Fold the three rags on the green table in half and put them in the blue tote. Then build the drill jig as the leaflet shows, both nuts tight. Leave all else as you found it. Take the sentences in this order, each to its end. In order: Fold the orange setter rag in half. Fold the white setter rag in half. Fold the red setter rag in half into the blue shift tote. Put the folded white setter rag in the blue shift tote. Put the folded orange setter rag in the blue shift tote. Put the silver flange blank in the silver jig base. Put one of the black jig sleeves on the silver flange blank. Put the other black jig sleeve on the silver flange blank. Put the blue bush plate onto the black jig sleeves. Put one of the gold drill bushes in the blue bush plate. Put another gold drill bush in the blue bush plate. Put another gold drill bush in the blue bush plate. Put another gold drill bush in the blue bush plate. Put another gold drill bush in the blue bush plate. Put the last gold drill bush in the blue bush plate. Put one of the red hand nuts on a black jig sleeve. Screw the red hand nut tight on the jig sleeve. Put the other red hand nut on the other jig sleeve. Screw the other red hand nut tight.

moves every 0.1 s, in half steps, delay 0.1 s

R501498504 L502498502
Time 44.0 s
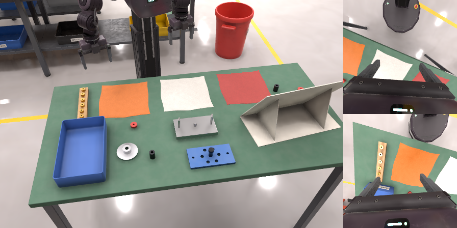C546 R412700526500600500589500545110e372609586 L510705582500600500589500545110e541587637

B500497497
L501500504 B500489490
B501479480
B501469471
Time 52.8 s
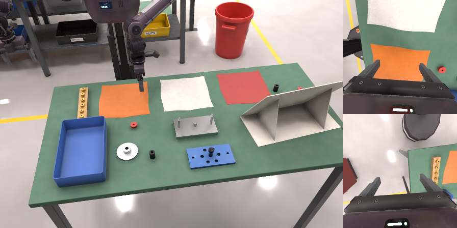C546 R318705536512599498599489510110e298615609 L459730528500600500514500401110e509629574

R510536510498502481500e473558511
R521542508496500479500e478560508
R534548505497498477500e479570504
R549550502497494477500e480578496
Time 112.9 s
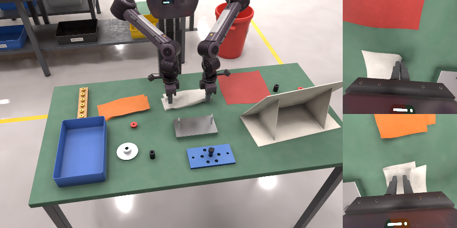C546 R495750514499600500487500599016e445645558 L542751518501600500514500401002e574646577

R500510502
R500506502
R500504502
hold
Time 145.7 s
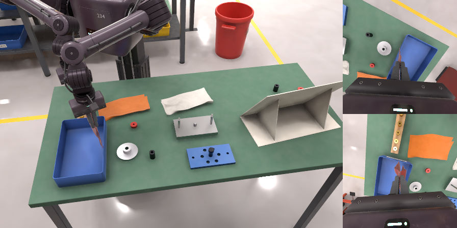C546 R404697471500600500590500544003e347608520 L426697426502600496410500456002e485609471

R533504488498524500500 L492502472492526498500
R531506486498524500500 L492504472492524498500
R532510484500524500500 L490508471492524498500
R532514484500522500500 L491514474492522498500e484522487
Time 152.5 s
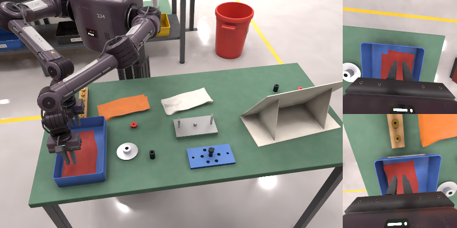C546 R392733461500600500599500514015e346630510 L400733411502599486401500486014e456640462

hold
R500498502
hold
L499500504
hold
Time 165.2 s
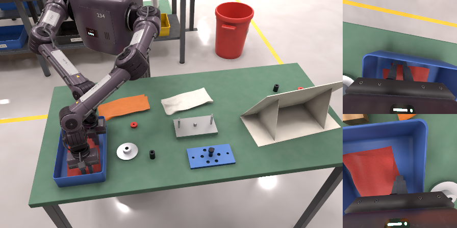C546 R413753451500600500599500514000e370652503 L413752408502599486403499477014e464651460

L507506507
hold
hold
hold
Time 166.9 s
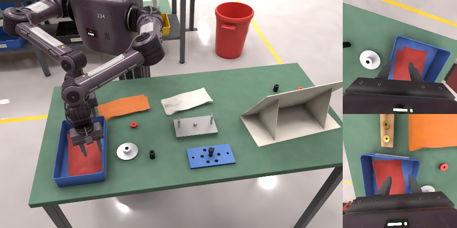C546 R406727465500600499594500534046e350634507 L420727421502600496406500466048e479635460

R494490517502490500500 L509488516506490501500
R496494509 L504494509
R499496504500498500500 L501498504502498500500
hold
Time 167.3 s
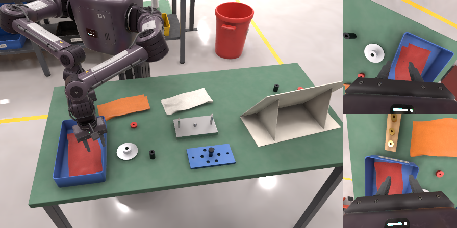C546 R405725468500600500591500542050e348631509 L423725424501600500409501458048e482633461

hold
hold
L499498504
R495498503500498500490 L499498506500498500492
R489500504500494500500 L500498508500494500500
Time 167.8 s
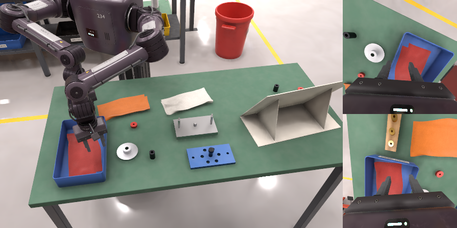C546 R405725468500600500590500543050e348631509 L423725424501600501409501458048e482633461

R482500507500490500500 L501498515498490500500
R476498507500486500500 L502498519498486500500
R470498508500482500500 L503498523500480500500e504490503
R463500509500476500500 L504500529500476500500e504488503
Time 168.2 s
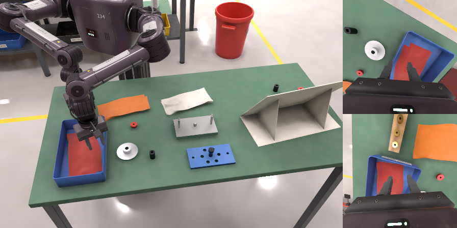C546 R402725468500600500587500549040e345631510 L423725426501600500413501451040e484633461

R462500508500472498500 L503498533500474500500
R462500508498472498500 L503500535500472500500
R460500506498474500500 L501500535500472500500
R462500505500474502500 L501498537500474500500
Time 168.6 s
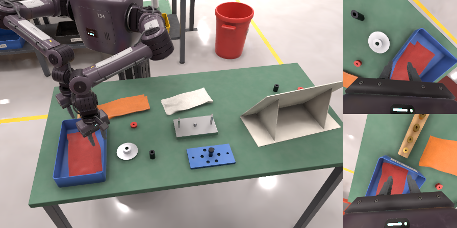C546 R393725470501600500576499565040e339629513 L424725432501600500424501435040e487632462

R465500503500474500500 L501498537498474500500e506500501
R465500503500474500500 L498498538498474500500e504490503
R465498501500472500500 L496498540500472500500e500490502
R465500501500472500500 L495500542500472500500e498494502
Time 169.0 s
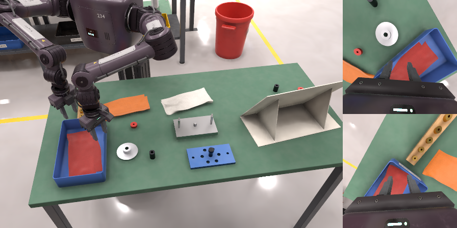C546 R385725470501600500561500579040e334627516 L424725440500600500439500421040e490632463

R467500499500472500500 L497500542500472500500
R470500498500472500500 L495500542500472500500
R472498496500474500500e496488507 L494500540500472500500
R476500499500476500500 L493498535500476500500e490490500
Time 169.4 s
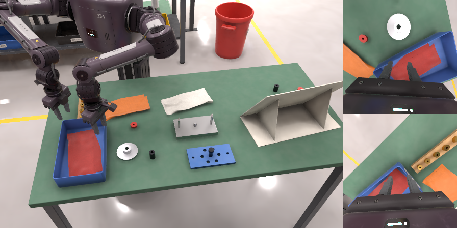C546 R378726469501600500542500591040e331626519 L423725449500600500458500409040e491631463

R484500501498482500500 L494498527500482500500e487482502
R488498500498488500500 L496498522500488500500
R492498500500492502500 L497500516500492500500
hold
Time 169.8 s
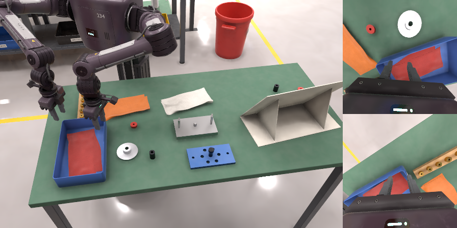C546 R374726468501600500528500596040e330623520 L422725455500600500472500404040e490629463

hold
R500498502500500500500
hold
hold
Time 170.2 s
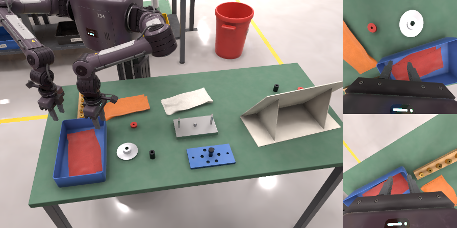C546 R374726468500600500527500596040e331623520 L421726455500600500473500404040e490630463

B498502503
B493507512
L504498503 B486514525
B478521538
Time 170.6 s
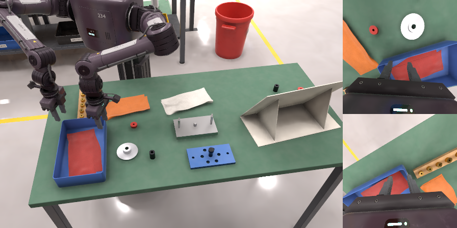C546 R378726467501600500524500597040e333623519 L426726456501600500476500403040e493630465

R513496505 B471528550
B465533559
B461536566
B457538571
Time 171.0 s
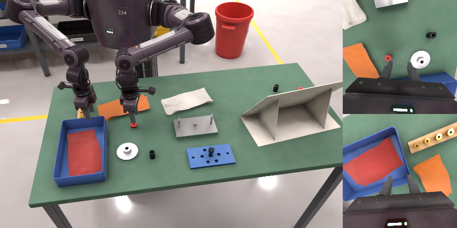C546 R414726469500600500508500600040e357623513 L463726465500600500492500400040e523629482

B456539573
B456538573
B458537571
B462535565
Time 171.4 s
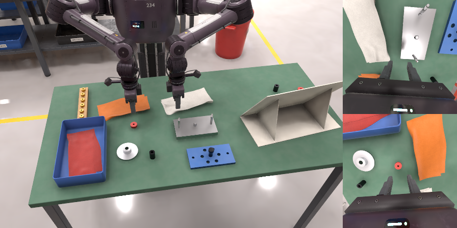C546 R460726480500600500486500599040e394623510 L508726487500600500514500401040e563630517

B467531557
B472526548
B479520537
B486513524
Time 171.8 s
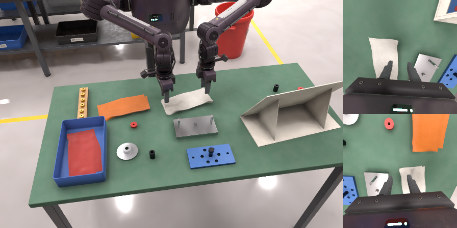C546 R492726495500600500470500595040e424623514 L539726510500600500530500405040e589630551

B494506511
hold
hold
hold
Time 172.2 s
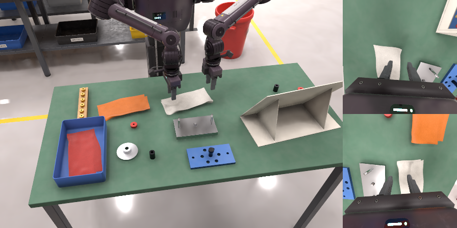C546 R497726498500600500467500594040e432623516 L543726514501600500533500406040e594630560

hold
hold
hold
hold
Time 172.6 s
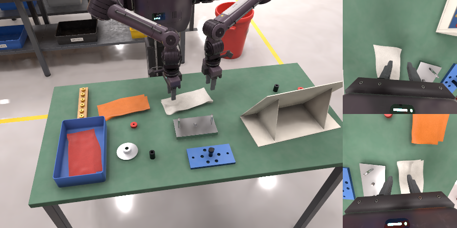C546 R497726498500600500467500594040e432623516 L543726515501600500533500406040e595630560

hold
hold
R498508502 L497508504
R499516504 L497516505
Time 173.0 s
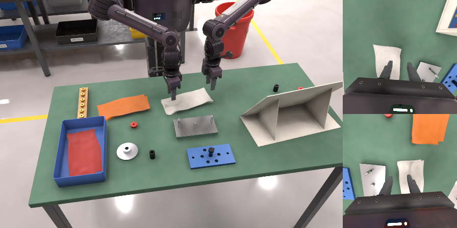C546 R497726498500600500467500594040e432623516 L543726514501600500533500406040e595630560

R499528504 L495528505
R499538504 L493538505
R498548502 L491548504
R500556502 L491556506500498500500
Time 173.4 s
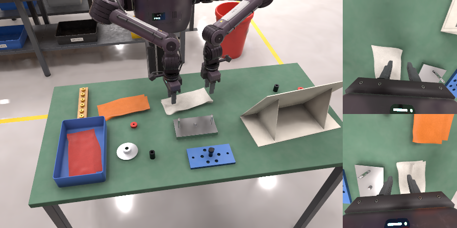C546 R497733498500600500467500594040e433627515 L542733515501600500533500406040e594633558

R499560504498498500500 L493560507
R499558504 L495558505e489528483
R500550502 L495550505e489524485
R498542502 L497542504e490522488
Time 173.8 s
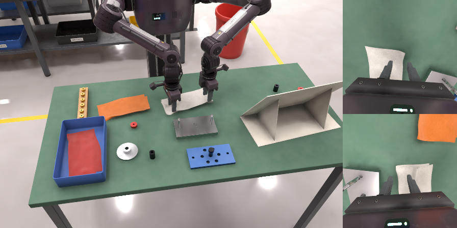C546 R497746498500600500466500594040e436635513 L541746516501600500534500406040e592640555

R498532502 L498532502
R500520502 L498522502
R497510504 L500510502
hold
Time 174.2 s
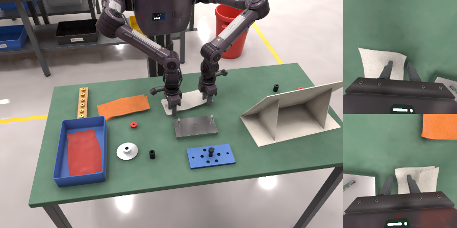C546 R497753498500600500466500594040e438640512 L541753516501600500534500406040e591643553

hold
hold
hold
R500500500 L498500502
R500502502 L498502502
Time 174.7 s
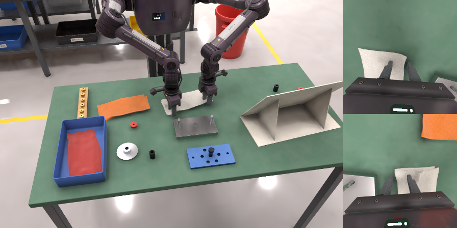C546 R497753498500600500466500594040e438640512 L541753516501600500534500406040e591644553

L500504502
R498502502 L500504502
R498502502 L500504502
hold
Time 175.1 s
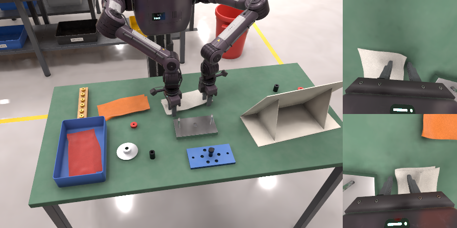C546 R497753498500600499466500594040e438640512 L541754516500600500534500406040e591644553

R498502502
hold
hold
R498502502500500500492 L500504502500500500492
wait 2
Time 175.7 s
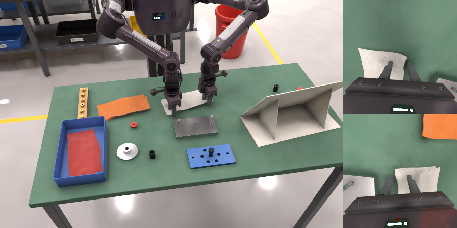C546 R497754498500600500466500594040e438640512 L541754516500600501534501406040e591644553

hold
R498502500500500500492 L500502502498500500492
L500502498498500500492
R500502500498500500492 L500504498498500500492
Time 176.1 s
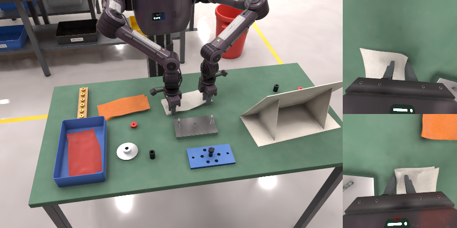C546 R497754499500600501466499594025e438640512 L541754517500600501534501406025e591644553

L500504498498500500492
R500502500500500498493
L500502500498500500492
R498502502500500500496
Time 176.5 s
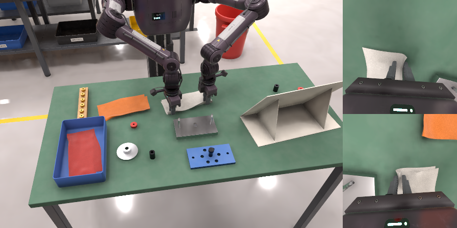C546 R497754498500600500466500594012e438640512 L541754516500600500534500406013e591644553

L500504502500500500495
R495504503500500500497
L499504504500500500496
hold
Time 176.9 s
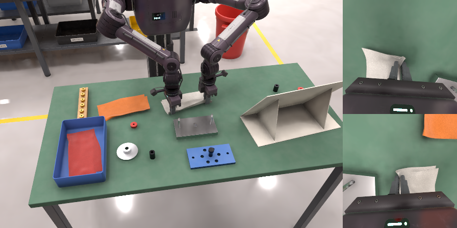C546 R498753498500600500466500594005e438640512 L541753516500600500534500406008e591644553

L499504504
R495504503500500500497
L499504504500500500497
R493506503
hold
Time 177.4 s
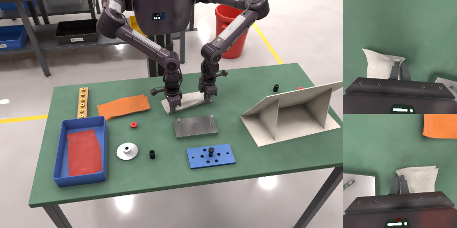C546 R498753498501600500466500594004e438640512 L541753516500600500534500406007e591644553

hold
R493498505 L499496506
R493488507500500502500 L498488508
R493476507 L496476511500498500497
R492466509 L496464511
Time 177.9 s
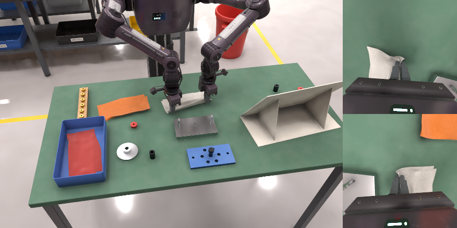C546 R497751499500600500466500594003e437639512 L541751517500600500534500406003e591643553

R493454513 L496454511
R493446515 L495446513
R494444517 L497444514502500500497
R494444517 L497444514
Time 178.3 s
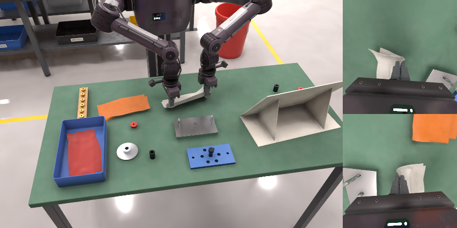C546 R496741501500600500466500594003e433634513 L540741519500600500535500406003e594639556

R494446517e492466511 L497446514500502500500e504470511
R494446519500502502500 L498446512e502468513
R494446521500504502500 L497446514500502500500
R496446522502504500500 L498446512502504500500
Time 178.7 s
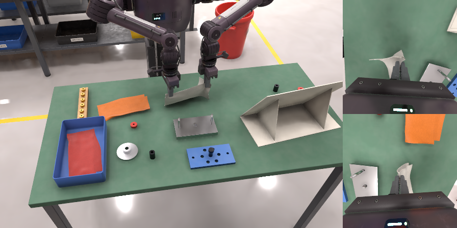C546 R495729505500600499467501594003e430626515 L540729521500600500534500406003e595632560

R500446522502510500500 L505446505502510500500e497464514
R504448519500516500500 L511448496500514500500e494452517
R511452518500518500500 L519450488500520500500
R515454517500522500500 L524454481500524498500
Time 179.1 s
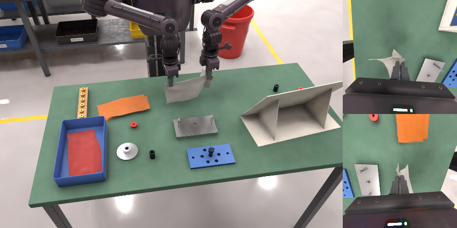C546 R496717509500600500475500597003e427621517 L541717521499600500525500403003e596624564

R519460516500524502500 L528458475500524500500
R522464513500524502500e523484507 L528462473500524500500
R526466511500526500500e524476511 L526466471500524500500e489472506
R526468511500526500500e526472513 L526468471500526498500e481462504
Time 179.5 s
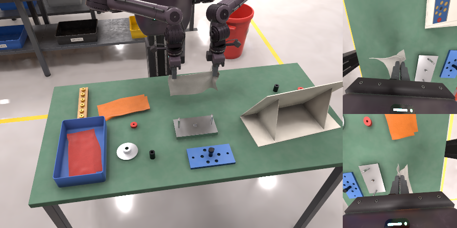C546 R501709512499600500494500600003e430617519 L548709515499600500507500400003e597620568

R524470511500526500500e526480511 L524468470498526498500e482470500
R527472510500524500500e525488507 L524470470498526500500e486482497
R529472508500524500500e529484510 L525472468500526500500
R529474508500524500500e529478516 L525476468500524500500
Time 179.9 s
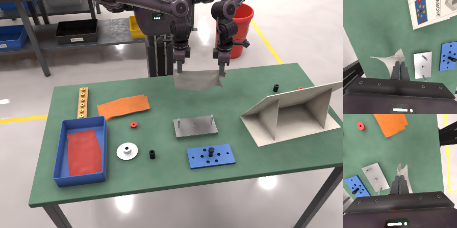C546 R507702514499600500513500599003e436612521 L554702508500600500487500401003e594613569

R527478508500522500500e526486511 L520478471500520500500
R523484507500518500500e523494507 L515482478498518498500
R515488505500514500500 L509486486498514498500
R507490504500510498500 L504490491500510500500
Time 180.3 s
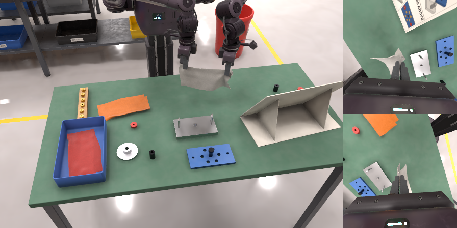C546 R513698515499600500528500596003e441609524 L558698502500600500472500404003e591611568

R504494503 L501494494
hold
hold
hold
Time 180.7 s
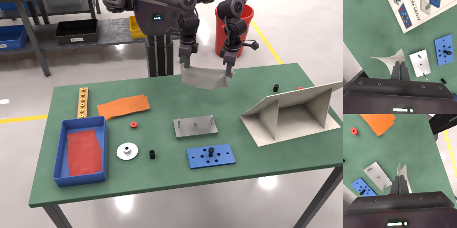C546 R515697515500600500531500595003e442609524 L559697501500600500469500405003e590610567

L497498504
hold
hold
hold
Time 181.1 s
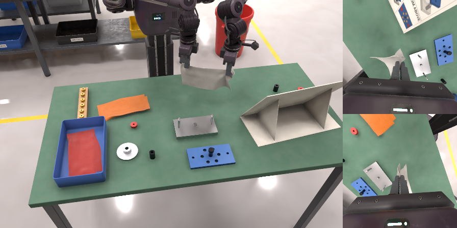C546 R515697516500600500531500595003e442609524 L559697501500600500469500405003e590610568

hold
hold
hold
hold
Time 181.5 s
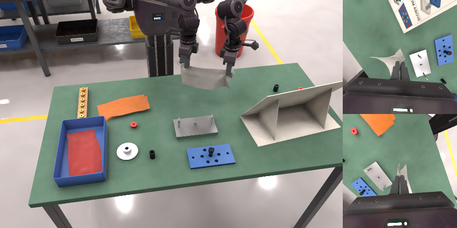C546 R515697515500600500531500595003e442609524 L559697501500600500469500405003e590610567

hold
hold
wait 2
B502498497
B507493488
